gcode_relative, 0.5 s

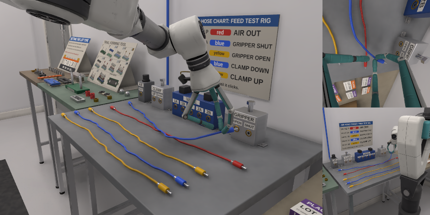R 553 -645 929, 29 -25 -93, 72 -58 38, 15, tips 0 -27 168, 7 -1 195, -7 -1 195. Base. Camera -113 -937 1227, 75 58 -31, 61 -79 -1

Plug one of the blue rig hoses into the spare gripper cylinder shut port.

G91 G1 X30.9 Y-15.3 Z-16.8 A0.9 B0.3 C18.5 S21.4
